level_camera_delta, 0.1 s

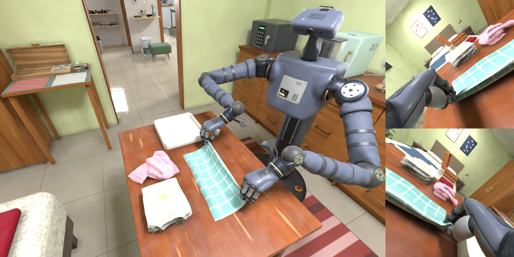R 65 615 708, -30 94 -12, -87 -33 -36, 0, tips 17 35 123, 21 47 125, 4 43 123, -12 47 122, -28 49 109. L 190 615 413, -30 94 -13, 87 33 36, 0, tips 15 -39 125, 22 -49 125, 4 -48 126, -12 -46 122, -28 -49 110. Base. Camera 679, 0 60 80, 100 0 0

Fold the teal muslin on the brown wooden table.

R516511506498500505500t502531485i497480489m501494496r500501500 L516511506499500505500t505462480i497521489m501511493r500500500l500500500 B500500500
